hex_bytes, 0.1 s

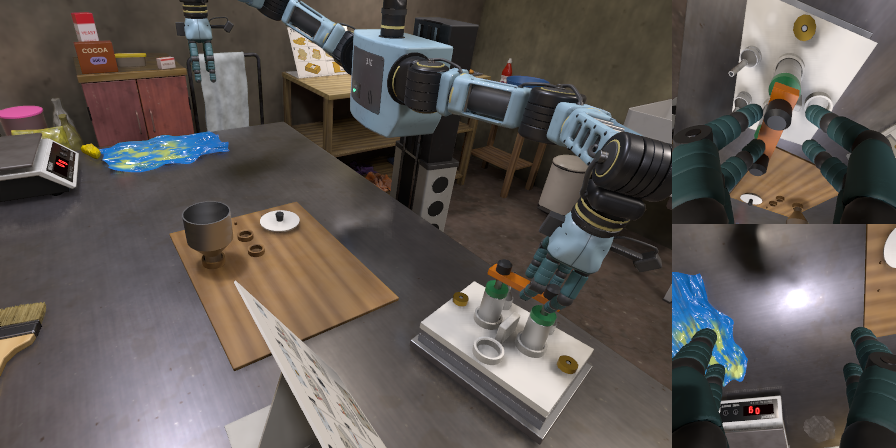R -353 245 1156, 0 100 0, 34 0 -94, 112, tips 19 -66 131, 19 66 131, -19 66 131, -19 -66 131. L 324 390 465, -11 98 19, -49 11 -87, 35, tips 18 26 131, 19 -26 131, -19 -26 131, -19 26 131. Base. Camera 578, 2 53 85, 100 -4 0

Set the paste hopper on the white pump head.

800800800800800800000800800800800800800800800800800800800800800800800800800AF2800800800800800800800800800800800800800800800
